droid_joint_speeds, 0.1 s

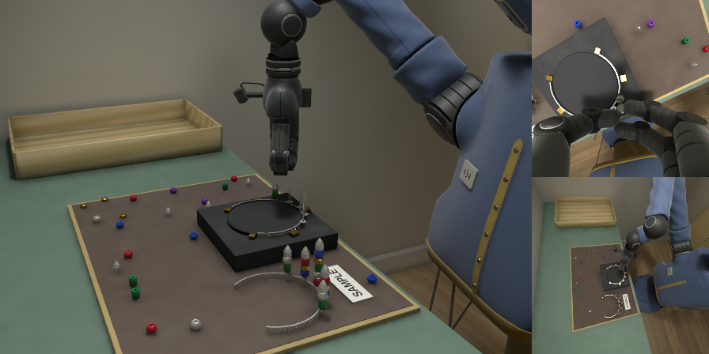R joints 143 30 -111 128 -67 40 -64, 527 -74 891, -1 0 -100, -31 -95 0, 0, tips 0 -12 159, 15 14 162, -15 2 156. Torso joints 336. Base. Camera 767 856 1262, -20 -91 -37, -98 22 0

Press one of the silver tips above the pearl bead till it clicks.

[0.00, -0.01, 0.00, 0.00, 0.00, -0.01, 0.01, 1.00, 0.000, 0.000, 0.000, 0.000, 0.000, 0.000, 0.000, 0.000, 0.000, 0.000, 0.000, 0.000, 0.00]
